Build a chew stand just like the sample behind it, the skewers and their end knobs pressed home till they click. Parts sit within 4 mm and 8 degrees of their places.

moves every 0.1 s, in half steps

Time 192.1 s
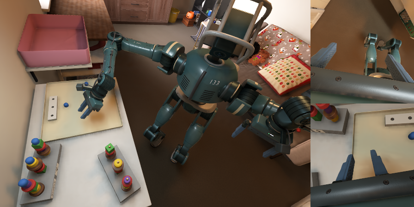C550 R435667361445576466448500586037e465616454 L611619311500600500418500558110e680592314

R423522563500504500500e512502547
R423522563500504500500
R424522565500504500500
R424522565500504500500
R425524562502504501500
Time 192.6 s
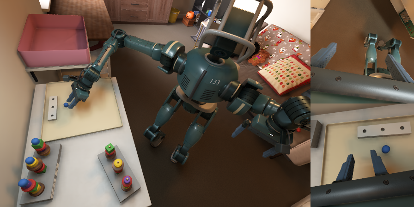C550 R413674379444577469451500587037e469618466 L611619311500600500418500558110e681591314

R429528559500504500500
R443532549500504500500
R465534530
R485528511
R497512503
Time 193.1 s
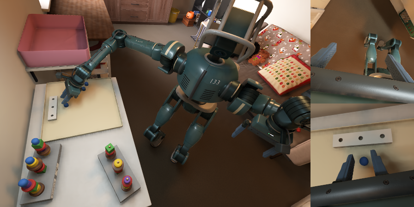C550 R400682389443577470453500589037e469619467 L611619311500600500418500558110e681591314

hold
hold
hold
R501518496
R502534494
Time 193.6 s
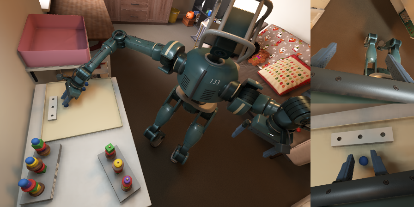C550 R400685389443577470454500589037e469620467 L611619311500600500418500558110e681591314

R502538494
R501532498
R500522500
R499516502
hold
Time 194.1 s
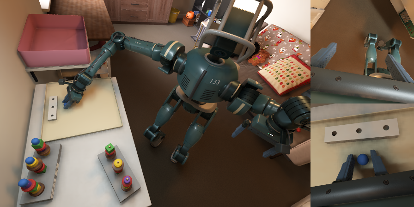C550 R400692388443577470454500589037e468621464 L611619311500600500418500558110e681591314

R500502500
hold
hold
R500500500500500500463
hold
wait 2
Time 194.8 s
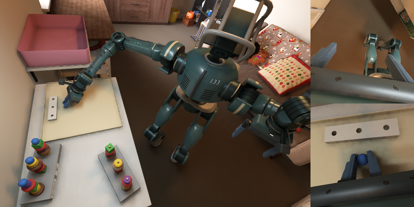C550 R400692388443577470454500589023e468621464 L611619311500600500418500558110e681591314

hold
hold
R500486500
R500460500
R508438490
